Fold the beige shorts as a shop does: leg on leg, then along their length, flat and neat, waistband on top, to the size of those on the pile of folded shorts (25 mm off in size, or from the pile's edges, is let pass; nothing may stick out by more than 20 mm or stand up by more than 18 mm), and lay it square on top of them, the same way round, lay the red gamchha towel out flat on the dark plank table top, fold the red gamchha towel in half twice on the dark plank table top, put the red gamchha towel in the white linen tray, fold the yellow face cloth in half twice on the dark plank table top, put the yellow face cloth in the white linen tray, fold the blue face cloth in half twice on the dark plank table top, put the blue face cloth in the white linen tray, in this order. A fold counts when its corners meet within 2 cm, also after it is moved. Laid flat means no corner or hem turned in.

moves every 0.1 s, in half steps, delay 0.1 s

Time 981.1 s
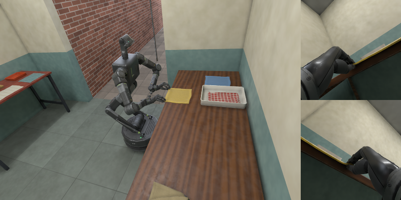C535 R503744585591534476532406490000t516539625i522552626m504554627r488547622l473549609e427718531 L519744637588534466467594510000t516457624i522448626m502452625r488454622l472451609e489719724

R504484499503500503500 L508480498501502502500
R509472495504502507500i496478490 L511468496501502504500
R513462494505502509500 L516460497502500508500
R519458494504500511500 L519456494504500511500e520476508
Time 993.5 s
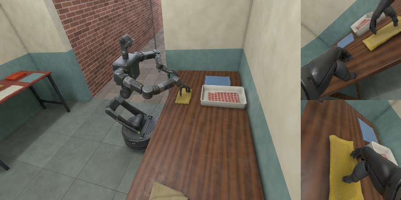C535 R554737596503600496575501566079t515500624i521593625m504594625r487595622l473593608e468686542 L535728659529594485410532529047t515484624i521422625m504422625r488421621l472419610e491683753

L490500501499500498500
hold
hold
hold
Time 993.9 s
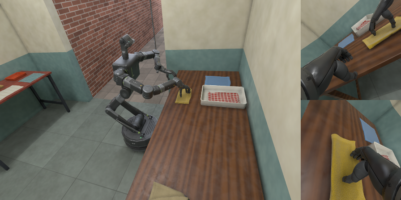C535 R554739597503600496574501567079t515500624i521593625m504594625r487595622l473593608e468687543 L532729660531594484411535529047t515484624i521422625m504422625r488421621l472419610e489683754

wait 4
R497500499
R497502499
R497504499
R497504499
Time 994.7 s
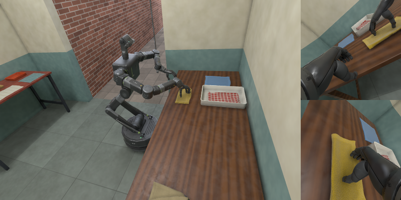C535 R554740596503600496574501567079t515500624i521594625m504594625r487595622l473593608e468687543 L532729660531594484411534529047t515484624i521422625m504422625r488421621l472419610e489683754

R497504499
hold
R497502499500502500500t501500500i499501500
R497504499500508500500
R497504497500514500500
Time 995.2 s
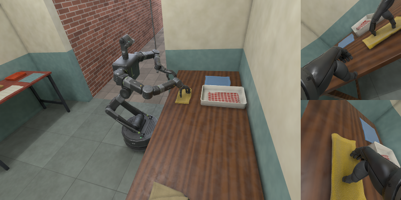C535 R554740597503600496574500567079t515500624i521594625m504594625r487595622l473593608e468687543 L532728660531594484411534529047t515484624i521422625m504422625r488421621l472419610e489683754

R495504497500522500500
R493504498500528500500
R491504499500534500500
R489504499499536503500m499500500
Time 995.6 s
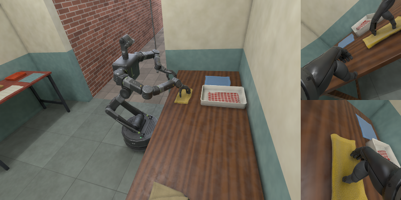C535 R554740597503600496582500557080t514500624i521594625m504595625r487595622l473593608e467687542 L532729660531594484411534529047t515484624i521422625m504422625r488421621l472419610e489683754

R487504500499538503500
R487504500500538500500t502500500
R485504500500538500500i500499500m500498500
R485504499500538500500
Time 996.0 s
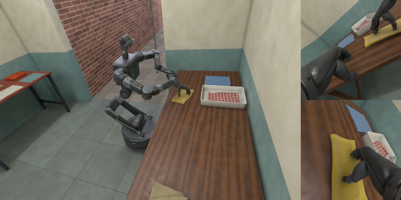C535 R552740597502600495594500535081t514500624i521595625m504595625r487595622l473593608e467688541 L532729661531594484411534529047t515484624i521422625m504422625r488421621l472419610e489683754

R485504500499538503500t502499500
R484504501499538503500
R484506503501538502500m500498501
R484506503500538500500
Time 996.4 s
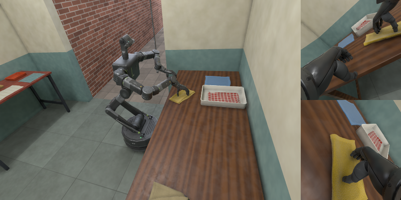C535 R550740597500600495599500511080t515500624i521594625m504595625r487595622l473593608e467690543 L532729660531594484411534529047t515484624i521422625m504422625r488421621l472419610e489683754

R482504502500538500500
R480504502499538503500i501499500
R480506502501538502500
R480504504501540502500m500497500
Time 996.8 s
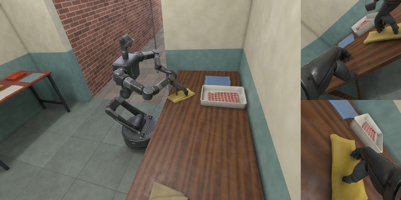C535 R547740598500600495599500486080t515500624i521594625m504595626r487595622l472593608e468692546 L532729660531594484411534529047t515484624i521422625m504422625r488421621l472419610e489683754

R480504504501540502500i500499501
R481504506501538502500
R478504505501538502500
R480504504499534503500i499499500
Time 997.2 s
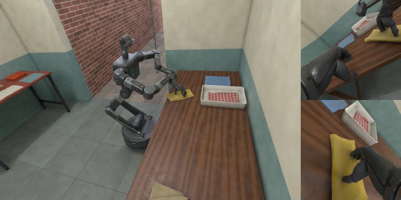C535 R544740599498600496592500461080t515500624i522594626m504594625r487595622l472593608e470694550 L532729660531594484411534529047t515484624i521422625m504422625r488421621l472419610e489683754

R482504504499528503500
R488504502500518500500
Rt501499500
R494504500501504502500
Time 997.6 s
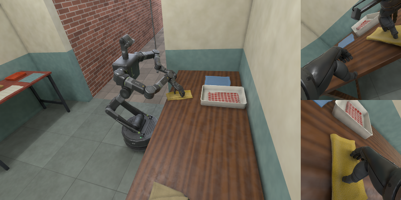C535 R542740600498600496583500445079t515500624i521594626m504594625r487595622l472594608e471695554 L532729661531594484411534529047t515484624i521422625m504422625r488421621l472419610e489683754

Ri499500500m500499500
hold
hold
R496504499501502502500
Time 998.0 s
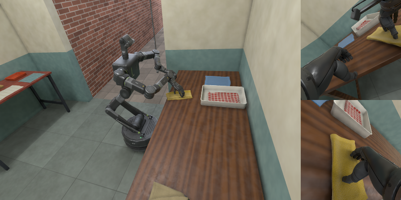C535 R542740600497600496583500444079t515500624i521594626m504594625r487595622l472594608e471696554 L532729660531594484411534529047t515484624i521422625m504422625r488421621l472419610e489683754

R496504501501506502500
R494504502501512502500i500500499m500499500
R495504504500518500500
R492504502500522500500
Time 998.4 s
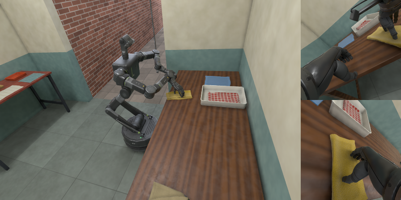C535 R542740600497600496580500440080t515499624i521594625m504594625r487595622l472594608e472696556 L532728660531594484411534529047t515484624i521422625m504422625r488421621l472419610e489683754

R493504504500524500500t500499500
R493502504501524502500m499500500
R493504504501524502500t501500500
R493504504503522501500i500501501
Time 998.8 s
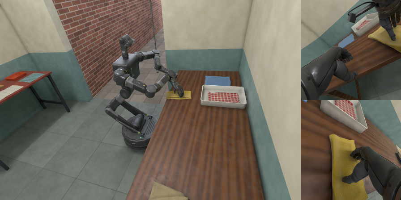C535 R541740601496600496570500428080t514499624i521594625m504594625r487595622l472594608e473697560 L532729660531594484411534529047t515484624i521422625m504422625r488421621l472419610e489683754

R494502502502518499500
R494502502500512500500
R496504499t502500500
Rm500498501
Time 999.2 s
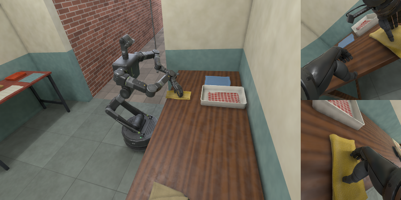C535 R540740601496600497562500421080t514500624i521595626m503595625r487595622l472594607e474697563 L532729660531594484411534529047t515484624i521422625m504422625r488421621l472419610e489683754

Ri500499500
Rm501498501
hold
R494504500m500498500
R492504501503502501500
R490504501503504501500
R490502501
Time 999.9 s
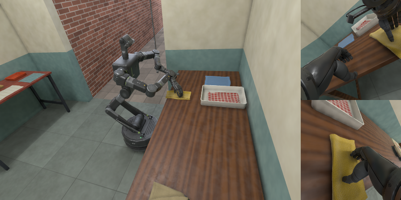C535 R540740601496600497561500421080t515500624i521594626m504594626r487595622l472594607e474698563 L532729660531594484411534529047t515484624i521422625m504422625r488421621l472419610e489683754

hold
R494504502
hold
hold
R494486500t499503501m500499500r500496500l500498501 L497498497
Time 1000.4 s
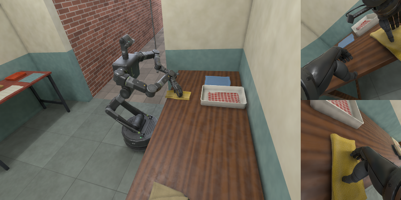C535 R539740602496600497560500420080t516500624i521594625m504594625r487595622l472594607e474698563 L532728660531594484411534529047t515484624i521422625m504422625r488421621l472419610e489683754

R492470501t499509501i500496501m500498500r500494500l500497501 L496498495
R489464499500500500500t500519500i500491501m500495500e506482492 L494498494
R485470500501496497500t501529497i500485500m500492499e503478484 L493496492
R479478499500490494500t502532494i499482499m500490499r500497500l500498501e498478469 L491498490498502501500
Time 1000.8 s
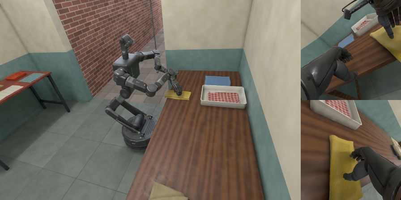C535 R538736602496600497560500420060t516514625i521587626m504590625r487589622l472591608e474696563 L532729660531594484411534529047t515484624i521422625m504422625r488421621l472419610e489684753

R477486499501488491500t499485500i500504499m500501500r500500499l500501500e493482466
Rt499480502i500505500m500498501r500495500l500495501 L494500496
Rt499475502i501511500m500504501r500501500l500501500 L497496499499500498500
R497500499r500502500 L497498499
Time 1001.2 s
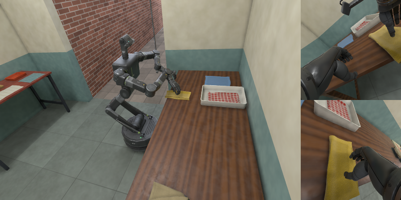C535 R535734602500600498565498424058t515512625i521584626m504586625r487586622l472588609e474693557 L531729659531594483411535529047t515484624i521422625m504422625r488421621l472419610e490684753

Rm500503500
R497498499t500499499m500500499r500501500l501500500
R493496498501496497500t500503500i499500500m500498500l500499500
R487494498501492496500t500499500i500501500m500499500r500499500l500498501 L497498499498500501500
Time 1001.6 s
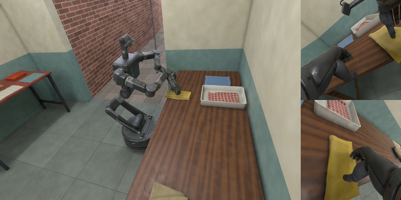C535 R535734602500600498565498424068t515505624i521589626m504588625r487589622l473591609e474693557 L531729659531593483411535529047t515484624i521422625m504422625r488421621l472419610e490684753

R477492495501486491500t500502500r500498500 L497498497496502501500
R469490495501480489500t500508500i500497500m500498500r500497500l500498500 L495498497496502499500
R463492495501478485500t500502500i500498500 L492498494496502499500
R463492495501478485500t500501500i500497500m500498500r500498500l500498500 L491500490494502500500
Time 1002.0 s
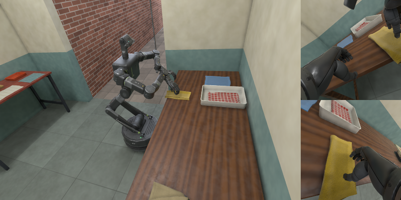C535 R531732601506600498572494431062t515510625i521588626m504586626r487587622l472588609e471694552 L531729658531593481411536529047t515484624i521422625m504422625r488421621l472419610e489684754

R463494495503478484500t500502500i500500499 L490502489494502500500
R465494495501478485500t500508500i500498500m500498500r500498500l500498500 L490502489493502498500
R463498497501480485500t500500499i500498500 L487500487493502498500
R466498498503480482500t500503499i500496500m500498499r500498500l500499500e469500462 L487500485493502498500
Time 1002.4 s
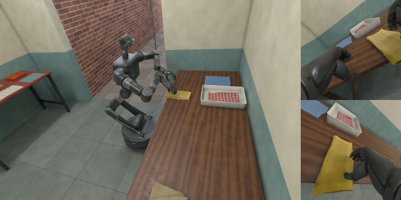C535 R524732601517599501581487443056t515514625i521586625m504584626r487585622l472586609e465695543 L529729656531592476412537529047t515484624i521422625m504422625r488421621l472419610e488685754

R464498499503482482500t500497500m500498500l500499500 L486502483491502499500
R466500498503482482500t500499500i500499500m500499500 L486504482491504499500
R464502499502482480500i500498500m500499500r500498500l500499500 L482506476491504497500
R463506502504482480500t500501500i500499500m500499500r500499500l500499500 L476508472491504497500
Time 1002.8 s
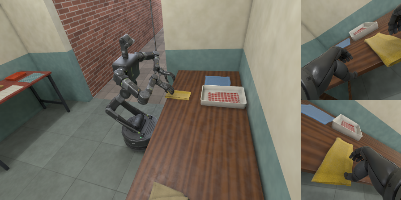C535 R518732601529596506585477453055t515512624i521583625m504582625r487583622l472584609e458696536 L527730653531590470413540528047t515484624i521422625m504422625r488421621l472419610e488687753

R461508502504482480500t500503500i500499500r500498500l500498500 L472510465490504495500
R461510502503482478500t500501500r500499500l500499500 L468512460490504495500
R463512502503482478500t500502500i500499500r500498500l500498500e455510470 L467514456487504494500
R463514502503484478500t500508500i500495500m500497500r500497500l500498500e455510472 L467516456487504494500
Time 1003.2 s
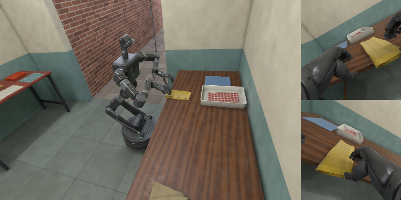C535 R511733602541590512586465463053t515514624i521582625m504581625r487581622l472583609e450698529 L521732646533587463415545528047t515484624i521422625m504422625r488421621l472419610e489693750

R465514503503486478500t500501500i500497500e455512477 L467518456489504493500e504544467
R468514504503486476500t500505500i500496500l500499500e454516481 L469518457489504491500e502542468
R473516502503488476500t500497500i500499500m500499500 L471516463491504490500
R477516501503490476500t500498500m500499500 L475516468490504489500
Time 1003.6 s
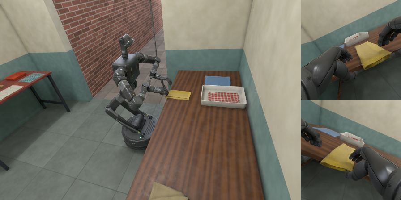C535 R505736603553583518583453471044t515519624i521577625m504579625r487579622l472581609e441701525 L515736637537581455418551526047t515484624i521422625m504422625r488421621l472419610e489702744

R482514502501492477500i500501500 L479514475492504488500
R486514502498494475500 L483516480493504485500
R490514503496496474500 L487514485492504482500
R492516501495498472500 L487516487491502478500
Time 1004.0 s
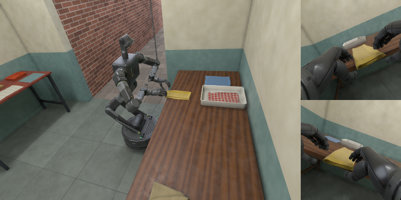C535 R502739603565573521576439475047t515516624i521578625m504578625r487579622l472581609e434705523 L512739632543575450424560525047t515484624i521422625m504422625r488421621l472419610e487709740

R492516502493498471500e489524512 L489516491490502474500
R492516502491500467500e494524514 L489516491488502470500
R492516502489500466500e497526518 L489516491487504466500
R492516502489500466500 L491516490487504466500
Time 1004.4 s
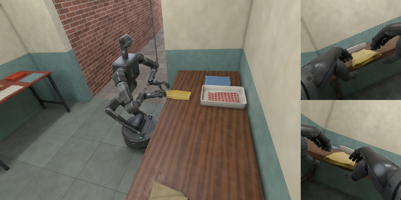C535 R501741604579559518562424479047t515516624i521578625m504578625r487579622l472581609e431710526 L510741630555562444437574521047t515484624i521422625m504422625r488421621l472419610e483714738

R494516502490502468500 L491516492487502466500
R496514501490502470500 L492514494488502468500e493522479
R496514501490502474500 L492514494489502472500e497518478
R496510501491500478500 L494512496490502474500
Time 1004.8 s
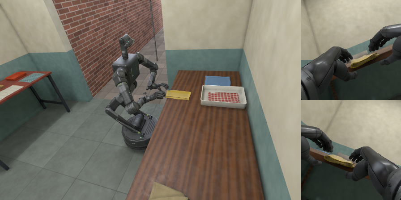C535 R501744604590542514543411485047t515516624i521578625m504578625r487579622l472581609e430715530 L508744628566544439455588515047t515484624i521422625m504422625r488421621l472419610e480719735

R497508503493500483500 L496508495491502480500
R498506501496500487500 L497506497494502487500
R513500496498502492500 L513498494496500493500
R534494487 L534494489
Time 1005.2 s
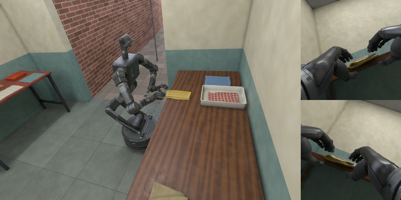C535 R500745604594532512533406489047t515516624i521578625m504578625r487579622l472581609e431718533 L508745627569532436467594511047t515484624i521422625m504422625r488421621l472419610e479722732

R548490485e522484497 L548490485
R549490484e524482496 L548492485
R534494489 L534492489
hold
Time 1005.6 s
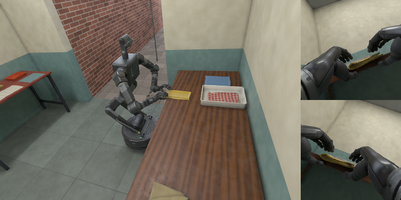C535 R509744601594531511532406489047t515516624i521578625m504578625r487579622l472581609e434716532 L516744624570531436468594510047t515484624i521422625m504422625r488421621l472419610e482721730

hold
hold
Rt500501500i500499500r500498500l500498500 Lr500502500l500502500
Rt500506500i500497500m500498500 Lt500494500i500503500m500501500
R498498501t500503500m500497500r500497500l500497500 Lt500497500m500503500r500503500
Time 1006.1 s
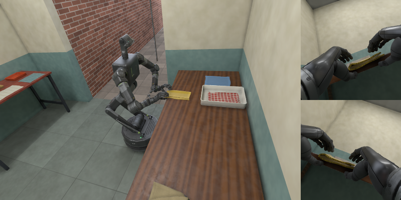C535 R510744601594531511533406489047t515516624i521578625m504578625r487578622l472580609e435715532 L517743624570531436468594510047t515484624i521422625m504422625r488422621l472420610e483721729

Rt500507499i500496499r500497500l500497500 L498500501t500494500i500503500m500502500r500503500l500503500
R496498501t500499500i500499500m500499500l500499500 L496500499t500501500i500501500l500501500
Rt500503500i500496500m500495500r500496500l500496500 Lt500497500i500504500m500505500r500504500l500504500
R496500501t500507499m500498500r500495500l500495500 L496498499t500497500i500505500r500505500l500504500
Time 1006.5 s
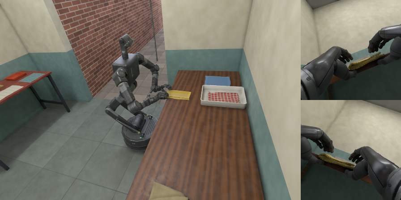C535 R510743601594531511533406489038t515522624i521574625m504575625r487575622l472577609e435715532 L517744624570531436468594510039t515479624i521426625m504424625r488425621l472423610e483721729

Rt500499500i500500501r500498500l500499500 Lm500505500r500505500
R496498501t500502500i500496500m500496500r500496500l500496500 L496498501t500497500i500505500m500505500r500505500l501504500
R496498501t500501501i500495500m500495500r500495500l500495500 Lt500497500i500505500m500505500r500505500l501505500
R496498501t500507501i500493500m500492500r500495500 L496500501t500493500i500505500m500505500r500505500
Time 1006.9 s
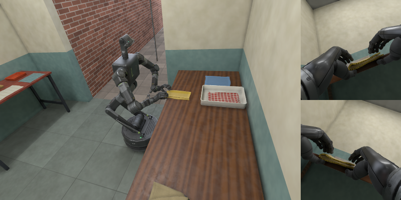C535 R509744601594531511533406489033t515523624i521571626m504572625r487570622l472573609e435715532 L517744624570531436468594510030t515477624i521431625m504431625r488431621l472427610e483721729

Rt500503500i500495500m500495500r500495500l501495500 Lt500496500i500505500m500505500r500505500l500505500
R496498501t500505500i500494500m500495500r500495500l501495500 L496500499502502499500t500494500i500505500m500505500r500505500l500505500
Rt500504500i500494500m500495500r500495500l500495500 L496498499i500505500m500505500r500504500l500505500
R496500501t500504500i500494500m500495500r500494500l500495500 Li500505500m500505500r500505500l500506500
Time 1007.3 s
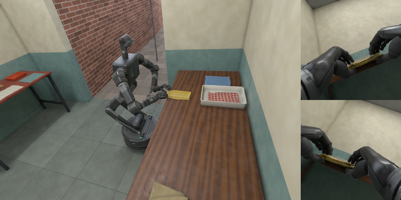C535 R509743601594531511533406489020t515529624i521563626m504564625r487563622l473566609e434716532 L516744624570531436468594511018t515471624i521438625m504437625r488438621l473434610e482721729

Rt500505500i500494500m500495500r500495500l500495500 L498498501t500496500i500505500m500505500r500504500l500506500
R498500501t500505500m500495500l500496500 L498498501t500496500m500504500
R498498501t500505500m500495500r500497500l500496500 Lt500496500i500503500m500504500r500503500l500503500
Rt499505499i500493499m500494499r500494500l500495500 L498500501t500496500i500506500m500506500r500505500l500506500
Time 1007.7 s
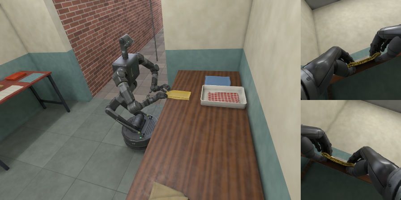C535 R508744602594531511532406489008t516534625i521557626m504558626r487557622l472559609e434716532 L515743624570531435468594511008t515466624i521443626m504442626r488443622l472441610e482721730

Rt499506499m500493499l500495500 Lt500495500m500507499r500505500l500506500
Rt499506500i500492499m500493499r500494500l500495500 Lt500494500i500508499m500508499r500505500l500506499
Rt500502499i500496499m500492499r500494499l500495500 Lt500492499i500508498m501503498r500505500l500505499
Rt501516494i499489496m500493496l500495500 Lt501485495i499510496m501508496r500505500
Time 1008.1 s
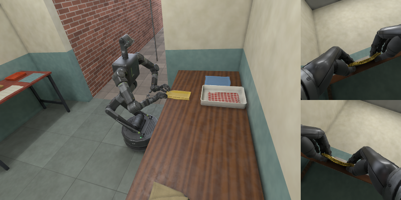C535 R508743602594531511532406489005t515535626i522554627m504555627r487552623l472554609e434716532 L515743624570531435468594511005t515466626i522446627m503445628r488449622l472448609e482721730

R500502500t503530487i498482493m501489494 Lt503471488i498517493m501512494r500503500
Rt504540480i497477489m501487492 Lt503471488i497518493m501513495r501504498
Rt504539481i495478490m501487493 Lt502478492i495514495m501511496
Lt502485495i493508497m501510496r500501499
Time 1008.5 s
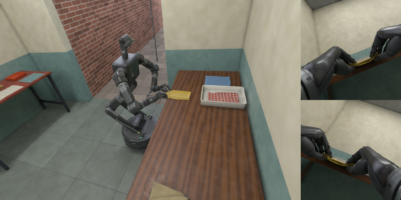C535 R508743602594531511532406489001t516537625i524551626m503554627r487550622l472549609e434716532 L515743624570531435468594511000t515462625i528450626m503444627r488453622l472451609e482721730

L500504500t503484495
Lt505483494i497511495
L500504500t505482493i497512495m501511495
Lt505481493i497513495
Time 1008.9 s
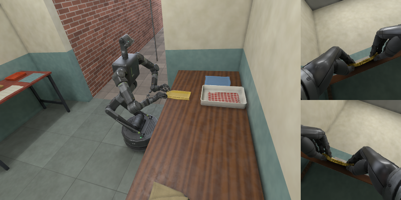C535 R508743602594531511532406489001t515537625i523552626m502554626r487550622l472549609e434716532 L515743624570531435468594511000t512461625i523448626m503444628r487453621l472451609e482721730

Lt505480493i498514495m502512495
Lt506479492i498515494
Lt506478492
Lt505477491i497515494m501513494r501502499
Lt505476490i496516493
Lt505474489
R499502498 L500500500t506473489i496517493m502514494
